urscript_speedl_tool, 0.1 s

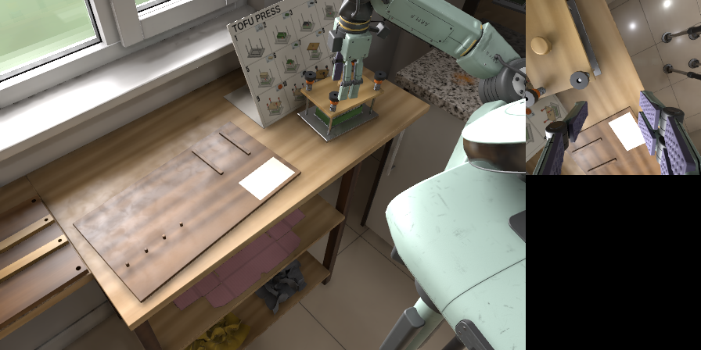R 190 624 818, 0 100 1, 26 1 -97, 60. Base. Camera 864, 0 76 65, 100 -1 0

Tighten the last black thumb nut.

speedl(in_tool([0.009, 0.109, -0.001, 0.00, 0.00, 0.00]), a=5)
rq_move(127)
set_base([0.000, 0.000, 0.00])
